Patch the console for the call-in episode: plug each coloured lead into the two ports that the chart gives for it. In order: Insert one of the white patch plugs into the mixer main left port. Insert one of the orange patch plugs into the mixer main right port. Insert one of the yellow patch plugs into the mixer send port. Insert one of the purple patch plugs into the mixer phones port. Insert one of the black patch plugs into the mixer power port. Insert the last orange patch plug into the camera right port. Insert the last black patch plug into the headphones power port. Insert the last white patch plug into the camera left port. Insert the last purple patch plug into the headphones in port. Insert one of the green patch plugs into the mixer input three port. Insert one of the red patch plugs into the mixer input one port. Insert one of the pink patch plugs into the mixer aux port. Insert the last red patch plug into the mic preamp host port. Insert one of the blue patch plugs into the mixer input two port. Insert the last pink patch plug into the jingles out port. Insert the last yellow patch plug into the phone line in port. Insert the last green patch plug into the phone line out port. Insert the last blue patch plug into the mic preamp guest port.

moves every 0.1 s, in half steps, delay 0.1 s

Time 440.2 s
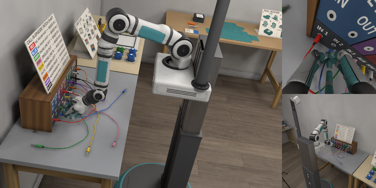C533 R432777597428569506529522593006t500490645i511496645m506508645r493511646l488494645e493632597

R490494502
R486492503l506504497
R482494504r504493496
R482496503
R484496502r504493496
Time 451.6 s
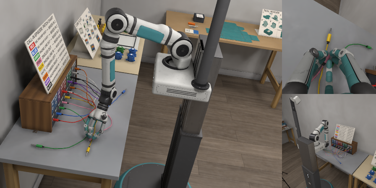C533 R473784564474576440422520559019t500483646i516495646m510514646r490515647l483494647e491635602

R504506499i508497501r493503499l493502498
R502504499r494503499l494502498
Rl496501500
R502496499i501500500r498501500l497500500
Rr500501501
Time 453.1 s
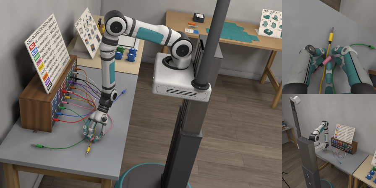C533 R473787564474576440422520559034t500475646i524492647m515520646r485521647l476492646e490638602

hold
R504502505500516500500t500503501i496501500m498498501r502497500l502500501
R505504509501530497500t500506501i493502500m496495501r504494500l506501501
R507504508503536497500t500509500i490503500m494492500r506492500l508503501
R505504507504536499500t500511499i489504499m493491499r501497500l509504500
R504504505504524499500t500506499i494502499m496495499r498501499l505503499
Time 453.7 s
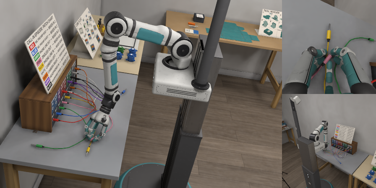C533 R474788565464577447436520574021t500482647i517494647m511515647r490517647l482493647e491638596

R504504505t500505500i495502500m497495500l506504499
Rt500502499i496501498m498497498r501493498l505504497
Rt500509494i487504491m492488491r507485493l514507491
Rt500517489i476508482m485479482r514475485l525511482
R503498501t500520486i472509477m483476477r516471478l529513476
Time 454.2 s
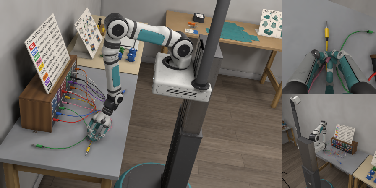C533 R474789566461578451441520579008t500490645i509497644m506509645r494515645l488493646e491639595

R502496499t500519487i473509478m484477478r515472477l529514476
Rm484477478
R501496502r515473477
hold
R503494501
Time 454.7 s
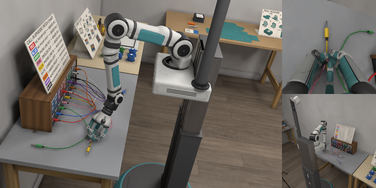C533 R474789566461578451441520578004t500491644i508497644m505507644r496513645l489492645e491638595

R503492501
R503488501
R503484503
R503476503
R501472502
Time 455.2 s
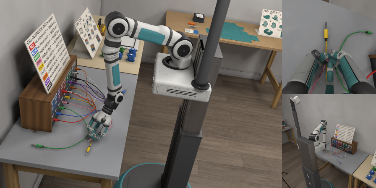C533 R474787566461578451441520578004t500492644i508497644m505507644r496513645l489492645e492636595

R501472502
R503472501
R503482501
hold
hold
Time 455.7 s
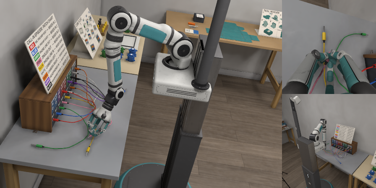C533 R474780566461578451441520578004t500492644i508497644m505507644r496513645l489492645e494630596

R501498502
R500496504
R495484510499506503500
R491472521497510503500
R483460530495516504500
R478452538494520507500
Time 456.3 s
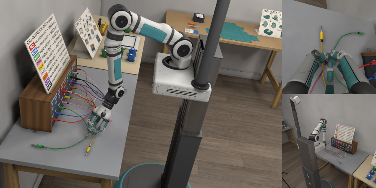C533 R473777568458577452444520580004t500492644i508497644m505507644r496513645l489492645e495627597

R472444546494524507500
R470442552494528507500
R469446554494530507500
R471452554495532508500
R470458552496534508500
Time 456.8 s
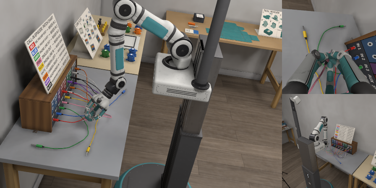C533 R465764580444572459462522590004t500492644i508497644m505507644r496513645l489492645e498617606

R472464551498534505500
R473468548498534505500
R473470548500534504500
R469474550500532504500
R469478550500532504500
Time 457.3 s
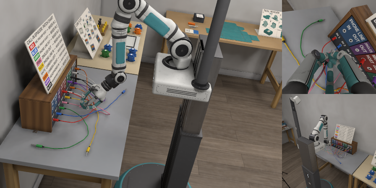C533 R455754595429568479493523597004t500492644i508497644m505507644r496513645l489492645e503609609

R463480550500534504500r514472477
R456484548500534504500
R445500546501528504500
R438514540501522502500
R440524529501514502500
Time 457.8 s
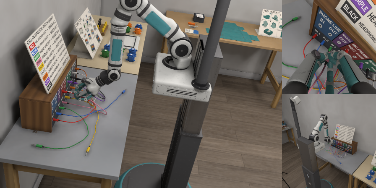C533 R442751608424565499519524595004t500491644i508497644m505507644r496513645l489492645e502610611

R451526518
R466524511500502500500
R475518507500502500500
R488510502
hold
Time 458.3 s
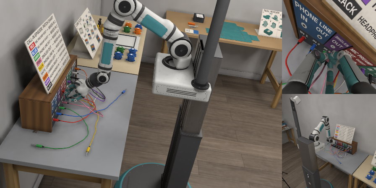C533 R432758612424565503524524594004t500491644i508497644m505507644r496513645l489492645e498617612

hold
hold
R499500503501500502500
R494500502
R494500502499500503500
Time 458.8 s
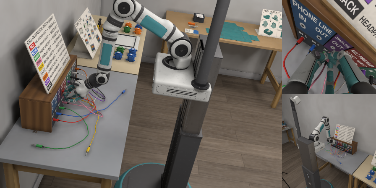C533 R431758612423564503524523594004t500491644i508497644m505507644r496513645l489492645e497617611

R496498501
R496498501
R494496502
R494498502
R495498504
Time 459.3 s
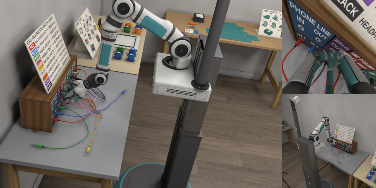C533 R428758612423564503524524594004t500492644i508497644m505507644r496513645l489492645e497618611

hold
hold
hold
R494496502
R490496502501500502500
R487496500
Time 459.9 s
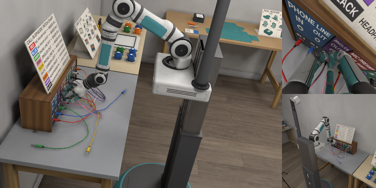C533 R428758612423564503524524594004t500491644i508497644m505507644r496513645l489492645e497618612

R485496501
R486494503
R482494504
R480494503500500504500
R480494503
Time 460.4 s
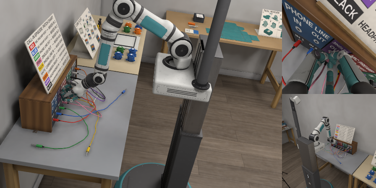C533 R426758612423564503524524594004t500492644i507498643m504507644r495513645l489492645e497619612

R480496503
hold
Rr515473477
hold
Rt500514491i480506485m488482485r512479484l522511483
R493496503t500505497i493502495m496494495r504492495l508504495
R499498503t500499500i501500500m500501500r500500501l500500501
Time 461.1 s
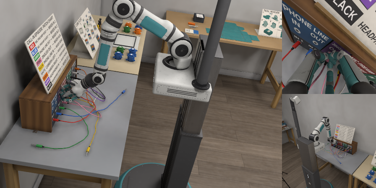C533 R425758612423563503523524594005t500491644i508498644m504507644r495513645l489492646e496619612

R501498502r499500500l499500500
R503498501t500500499m500500499r500500499
R507498502500500500500t500500499i499500499m500500499
R511498500t500498499i501500499m501501499r499501499l499500499
R513498501500502496500t500493500i507498500m504506500r496504500l494500499
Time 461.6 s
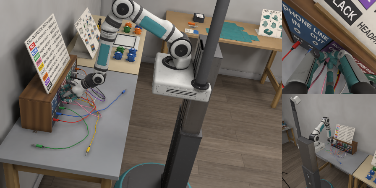C533 R426758612422563503523524594011t500488644i511497644m506510644r493516646l486491646e496619612

R515496501500502494500t500488501i512496501m508509501r492506500l489500499
R515494499500502494500t500487502i513495502m508511502r492506501l488500500
R513496500499504492500i510496502m507508502l492500501
R511496502498504490500i506498502r497502501
R511496502498504490500t500498501i503499501m502502501
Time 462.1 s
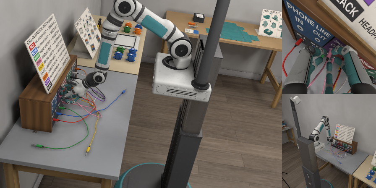C533 R429758611427568505528523593036t500474646i524492646m515521646r485522646l475491646e499616611

R507498502499504492500
Rr499500500
Ri501500500
hold
R504496500
R515486499500496500500
